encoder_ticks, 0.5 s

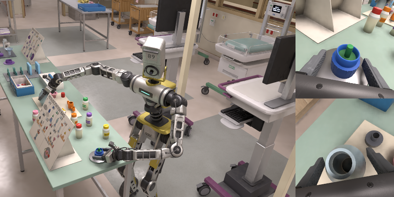R joints 62 87 -74 65 -112 48 45, 410 -750 87, 35 -50 -79, -82 -58 0, 92. L joints 35 28 -46 85 -81 46 -64, 503 0 31, 23 -91 -35, -97 -24 0, 80. Torso joints 416. Base. Camera 1434 1038 1159, -70 -54 -46, -65 76 10
2753,3039,1205,2788,771,2596,2555,92,2444,2363,1525,3010,1131,2568,1325,80,416,0,0,2048

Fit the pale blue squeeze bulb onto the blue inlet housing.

2753,3039,1205,2789,770,2596,2556,61,2443,2364,1525,3012,1132,2569,1325,13,416,0,0,2048
